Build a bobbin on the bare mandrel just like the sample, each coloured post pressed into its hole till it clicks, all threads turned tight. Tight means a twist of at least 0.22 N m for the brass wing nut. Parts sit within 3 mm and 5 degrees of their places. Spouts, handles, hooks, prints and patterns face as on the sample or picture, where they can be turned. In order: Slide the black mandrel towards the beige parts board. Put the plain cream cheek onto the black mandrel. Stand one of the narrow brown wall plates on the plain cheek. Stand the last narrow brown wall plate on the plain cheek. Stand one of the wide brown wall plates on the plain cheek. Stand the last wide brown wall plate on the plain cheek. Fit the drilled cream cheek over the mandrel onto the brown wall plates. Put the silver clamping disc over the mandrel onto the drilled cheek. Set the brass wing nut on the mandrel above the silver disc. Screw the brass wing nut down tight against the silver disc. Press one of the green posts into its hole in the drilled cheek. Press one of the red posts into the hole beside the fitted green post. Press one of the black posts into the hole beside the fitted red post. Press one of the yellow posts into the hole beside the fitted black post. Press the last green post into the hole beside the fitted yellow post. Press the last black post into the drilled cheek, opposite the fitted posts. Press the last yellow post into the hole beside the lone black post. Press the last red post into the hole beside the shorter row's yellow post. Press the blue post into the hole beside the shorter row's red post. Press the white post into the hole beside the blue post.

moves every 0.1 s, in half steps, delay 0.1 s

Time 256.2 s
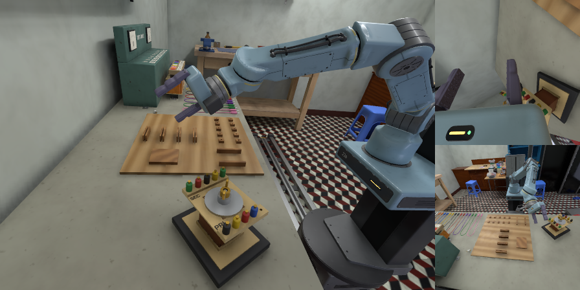C530 R480551362421553469544584533072e599505378

R464500546427544487500
R464502546427544489500
R464502546427542489500
R465502545426540489500
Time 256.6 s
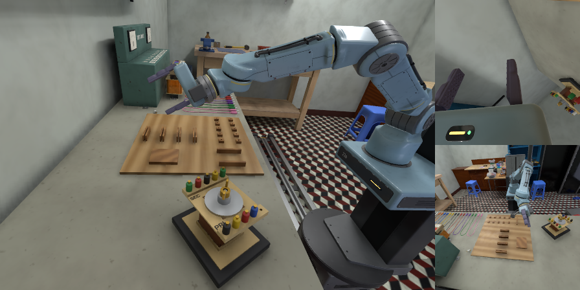C530 R472551373416545470553579469072e593507387

R465502545424536492500
R467504542423536492500e477520536
R468504542424534492500e478522532
R468504540423532492500
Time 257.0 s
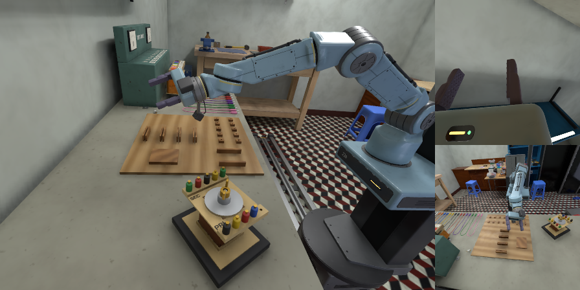C530 R464552383410534472540540418072e588510397

R468506540421530495500
R470510539419528496500
R473508536419526496500
R473508536419524496500
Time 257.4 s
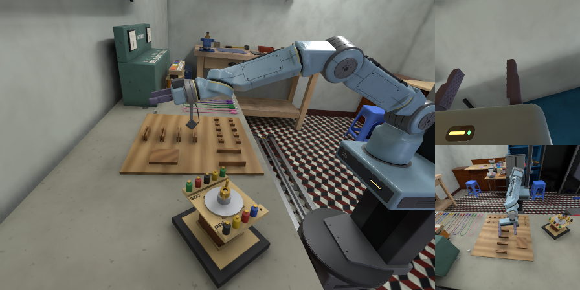C530 R457553391406523477520482404072e583516404

R474510533418522498500
R476514532419520500500e484542519
R477516530417520501500
R480520527417516501500
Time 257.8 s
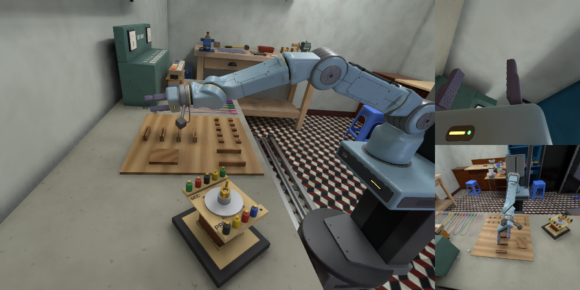C530 R451555399402512482504428431072e579525411

R483522528422514501500
R485522523430512502500
R490518512448508504500
R493514511465506502500
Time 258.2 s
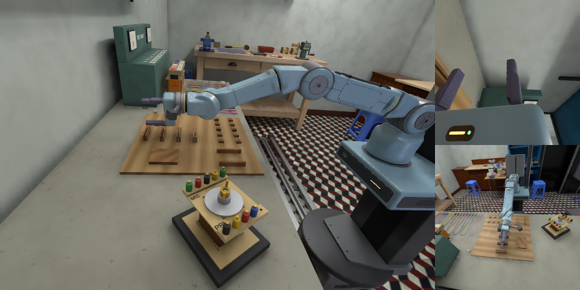C530 R447560404401502490499401484072e576535416

R496506506
R500500500496500501500
R500500500
hold
